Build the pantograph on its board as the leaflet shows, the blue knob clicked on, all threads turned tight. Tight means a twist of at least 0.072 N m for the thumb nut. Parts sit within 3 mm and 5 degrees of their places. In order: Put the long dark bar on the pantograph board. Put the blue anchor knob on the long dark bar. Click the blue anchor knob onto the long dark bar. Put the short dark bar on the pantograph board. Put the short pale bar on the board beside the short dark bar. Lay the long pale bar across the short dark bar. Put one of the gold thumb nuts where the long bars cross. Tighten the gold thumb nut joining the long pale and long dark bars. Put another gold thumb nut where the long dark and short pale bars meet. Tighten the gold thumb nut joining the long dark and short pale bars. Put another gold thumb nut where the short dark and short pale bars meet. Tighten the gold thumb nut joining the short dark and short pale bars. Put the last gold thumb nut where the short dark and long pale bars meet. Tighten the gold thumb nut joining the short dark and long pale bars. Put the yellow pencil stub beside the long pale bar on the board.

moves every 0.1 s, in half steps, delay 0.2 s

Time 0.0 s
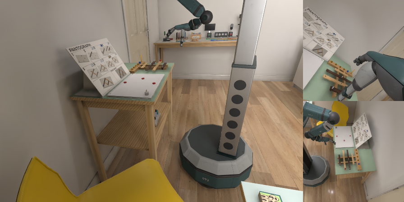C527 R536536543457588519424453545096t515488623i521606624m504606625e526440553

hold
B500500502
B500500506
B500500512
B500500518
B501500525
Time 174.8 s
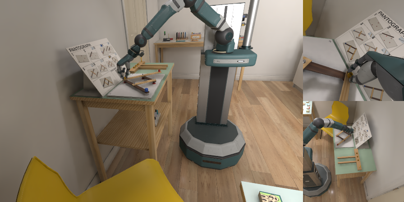C527 R451578496494600499402494479001t507535625i522558626m507544571e553476521

Rt509508497i496492497
Rt508509497
Rt504500500i498500500
Rt503497500i499503500
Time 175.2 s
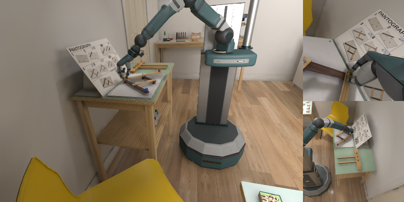C527 R451578496494600499402494479004t514533625i516560626m507544571e553476521

Rt502496500i499504500
Rt498497499i502503499
Rt492499500i507501500
Rt487503500i511497500
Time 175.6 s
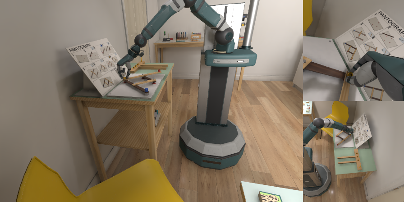C527 R451578496494600499402494479009t516529625i515563626m507544571e553476521

Rt487506500i511495500
Rt493507500i506493500
Rt501509499i500492499
Rt507510499i496490498
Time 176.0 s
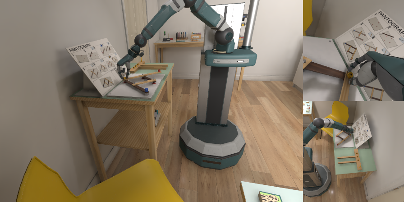C527 R451578496494600499402494479003t502533625i528559626m507544571e553476521

Rt508510498i495490497
Rt508505499i496494498
Rt508505499
Rt509505499i496494498
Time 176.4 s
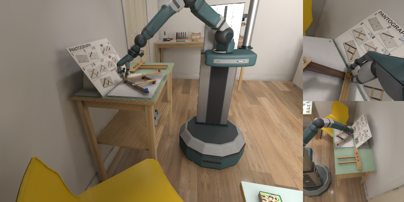C527 R451578496494600499402494479000t505537624i525556626m507544571e553476521

Rt509505498i495494497
Rt510506498i495494497
Rt510507498i495493497
Rt510509497
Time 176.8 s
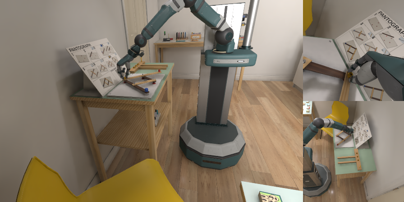C527 R451578496494600499402494479002t508534624i521558626m507544571e553476521

hold
Rt507510497
Rt503498500i498502500
Rt502496500i498505500
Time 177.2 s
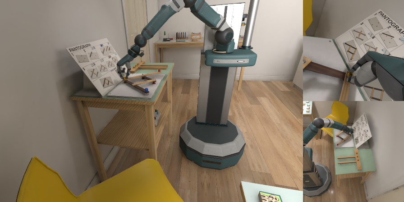C527 R451578496494600499402494479004t514533625i516560626m507544571e553476521

Rt500496500i499504500
Rt495498500i505502500
Rt489502500i510499500
Rt486505500i512495500
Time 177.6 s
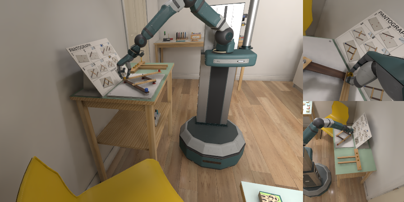C527 R451578496494600499402494479010t515529625i516564626m507544571e553476521

Rt490507500i509494500
Rt498508500i503492499
Rt505510499i497491498
Rt508510498i494490497
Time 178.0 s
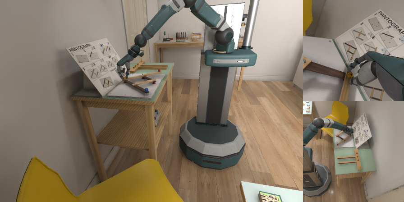C527 R451578496494600499402494479001t502535625i528558626m507544571e553476521

Rt508506499i495493498
Rt508505499i496494498
R500500500t509505499
Ri496494497
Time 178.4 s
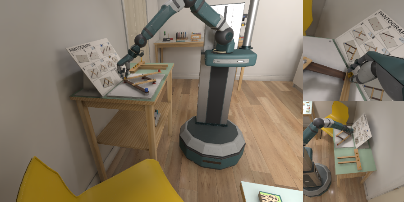C527 R451578496494600499402494479000t505537625i524556626m507544571e553476521

Rt509506498i495494497
Rt509507497
Rt509508497i496493497
Rt508509497i497492497
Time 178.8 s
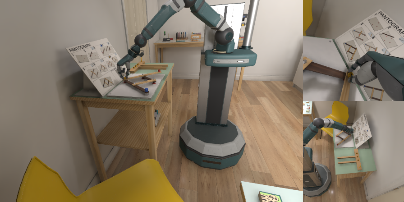C527 R451578496494600499402494479003t511533625i519559626m507544571e553476521

Rt507510497
Rt502499500i498501500
Rt501496500i499504500
Rt500495500i499504500
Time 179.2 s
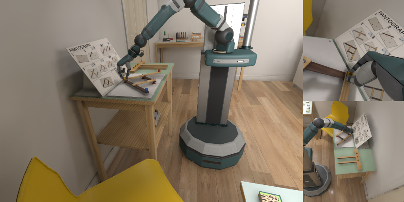C527 R451578496494600499402494479004t516533625i515560626m507544571e552477521

Rt497497500i503503500
Rt491500500i508500500
Rt487504500i512496500
Rt487506500i511494500
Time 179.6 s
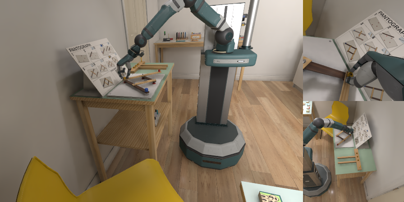C527 R451578496494600499402494479010t511529625i520564626m507544571e553476521

Rt494507499i505493499
Rt502509499i499492498
Rt508510499i495490498
Rt509507500
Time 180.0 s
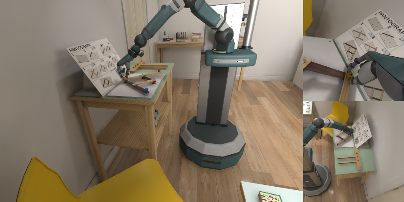C527 R451578496494600499402494479000t503536624i527556625m507544571e553476521

Ri496494499
Rt508505499
Rt508505498i496494497
Rt509506498i495494497
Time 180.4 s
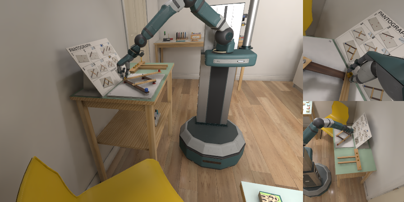C527 R451578496494600499402494479000t506537625i525556627m507544571e553476521

Rt510506498i495494497
Ri495493497
Rt509508497i496492497
Rt508509497
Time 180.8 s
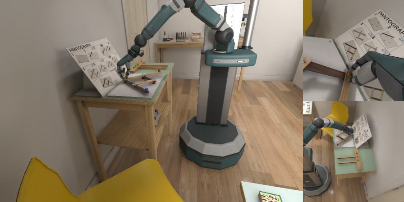C527 R451578496494600499402494479003t511533625i518559626m507544571e553476521

Rt504500500i498501500
Rt503498500i499503500
Rt502496500i499505500
Rt499497499i501503499
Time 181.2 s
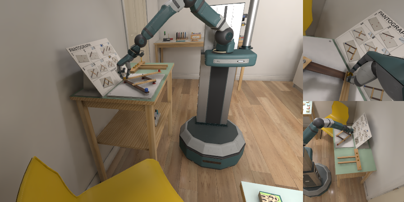C527 R451578496494600499402494479006t515532625i515561626m507544571e553476521

Rt493498500i506501500
Rt488502500i511498500
R500500500t487505500i512495500
Rt492507500i508493500
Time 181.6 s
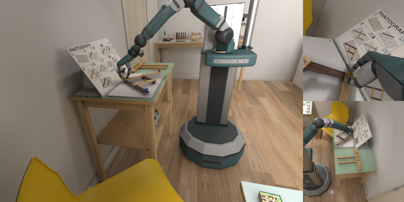C527 R451578496494600499402494479010t510529625i521564626m507544571e553476521

Rt499508499i501492499
Rt506510499i496490498
Rt508510499i495490498
Rt508506499i496494498
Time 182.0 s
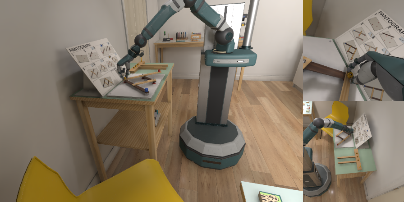C527 R451578496494600499402494479000t504537624i527555626m507544571e552477521

Ri496494498
Rt508505499i496494497
Rt509505498i496494497
Rt510506498i495494497
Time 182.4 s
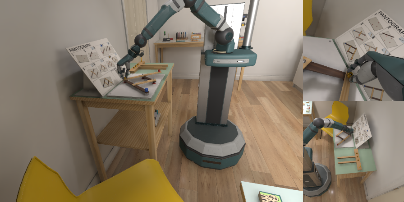C527 R451578496494600499402494479000t506536625i524556626m507544571e553477521

Ri495493497
Rt510508497i495493497
hold
Rt508510497
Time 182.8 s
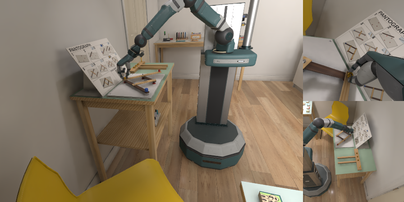C527 R451578496494600499402494479003t510533625i518559626m507544571e552477521

Rt504499500i499501500
Rt503496500i499504500
Rt501495500i499504500
Rt496497500i504502500
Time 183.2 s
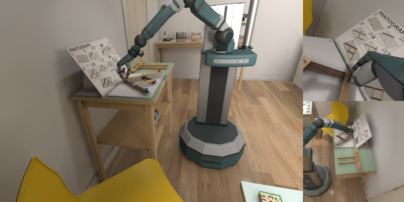C527 R451578496494600499402494479006t516532624i515562626m507544571e552477521

Rt490501500i509499500
Rt486505500i512496500
Rt489507500i509494500
Rt496507500i504493500
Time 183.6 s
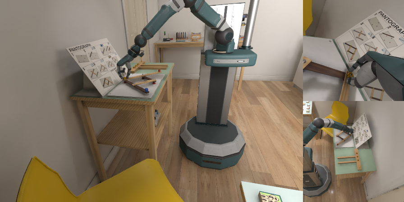C527 R451578496494600499402494479008t508530625i523562626m507544571e553476521

Rt504509499i498491498
Rt508510499i495490497
Rt508506500
R500500500t508505499i496494498
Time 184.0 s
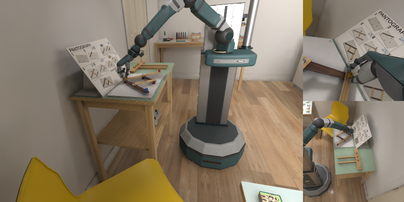C527 R451578496494600499402494479000t505537625i526556626m507544571e552477521

hold
Rt509505498i496494497
Rt509506498i495494497
Rt510507498i495494497
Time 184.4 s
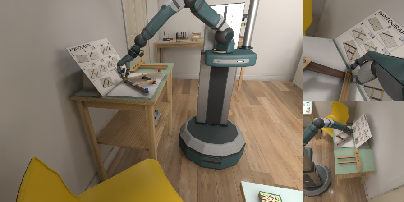C527 R451578496494600499402494479000t506536625i524557626m507544571e552477521

Rt510508498i495493498
Rt510508497
Rt509509497
Rt504499500i498500500
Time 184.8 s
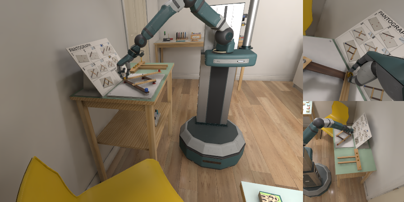C527 R451578496494600499402494479004t512533625i517560627m507544571e552477521

Rt503496500i499503500
Rt502495500i499504499
Rt498497500i502503499
Rt492499500i507501500
